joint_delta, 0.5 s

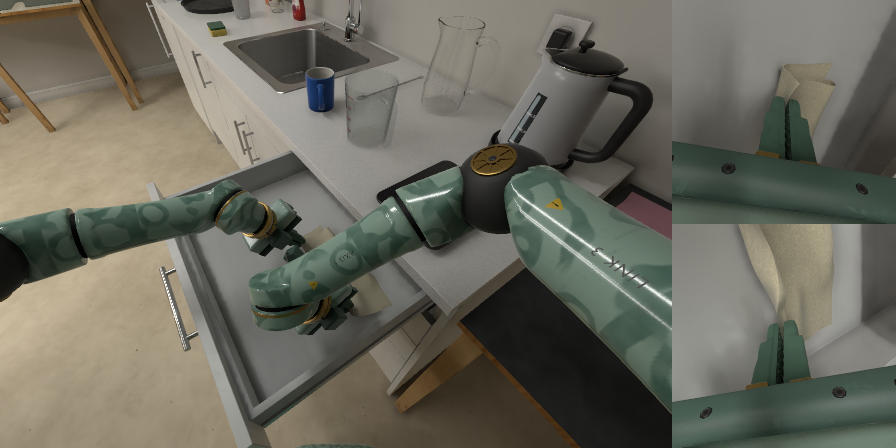R joints 92 -9 -122 95 -146 112 40, 392 -18 807, 32 -44 -84, 47 -70 54, 3. L joints 74 36 -91 91 -126 50 80, 548 88 807, 30 -44 -85, 47 -71 53, 2. Torso joints 303. Base. Head 0 50. Camera 157 0 1334, 64 0 -77, 0 -100 0

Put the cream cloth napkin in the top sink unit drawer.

R464428474433494518511502 L451554511532489436502501 E500500
